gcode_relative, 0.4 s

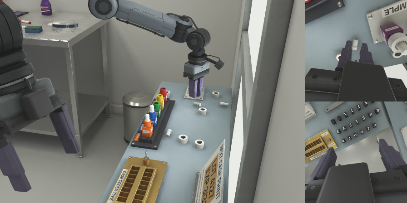R 380 -275 272, 34 -1 -94, 0 -100 1, 94. L 320 501 51, 2 -1 -100, 26 96 0, 21. Base. Camera 713 -544 586, -43 78 -46, 87 49 1

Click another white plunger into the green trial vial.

T2 G91 G1 X0.6 Y0.3 Z-8.0 A-0.2 B0.7 C1.2 S20.7
